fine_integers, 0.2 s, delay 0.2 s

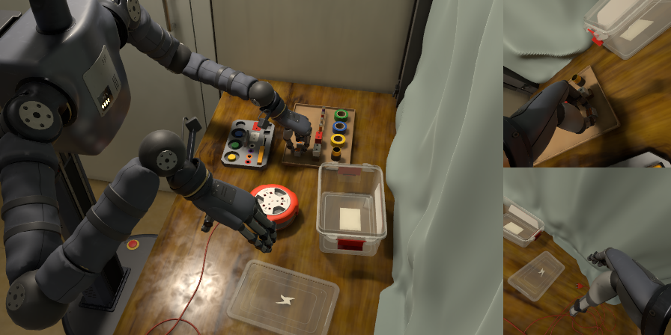R 490 -312 383, 0 0 -100, 100 0 0, 96, tips 15 -12 123, 21 106 124, 4 106 125, -13 107 122, -28 104 102. L 535 281 31, 4 -1 -100, -100 -2 -4, 6, tips 15 -31 125, 16 -59 126, 6 -44 66, -9 -41 58, -21 -40 52. Base. Camera 646 -854 1123, -16 68 -72, 98 19 -4
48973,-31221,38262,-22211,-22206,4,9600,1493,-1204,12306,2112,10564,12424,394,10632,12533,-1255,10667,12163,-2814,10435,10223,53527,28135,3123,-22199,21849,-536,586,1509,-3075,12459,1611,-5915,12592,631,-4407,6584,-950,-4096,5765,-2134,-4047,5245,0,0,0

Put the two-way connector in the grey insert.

48969,-31227,38267,-22212,-22208,1,9600,1492,-1200,12307,2112,10562,12425,393,10631,12533,-1256,10666,12164,-2815,10434,10224,50961,30040,8052,-22298,21736,-428,0,1621,-4733,11973,1850,-4338,12001,631,-4407,6284,-1050,-4196,5665,-2121,-4104,5110,0,0,5
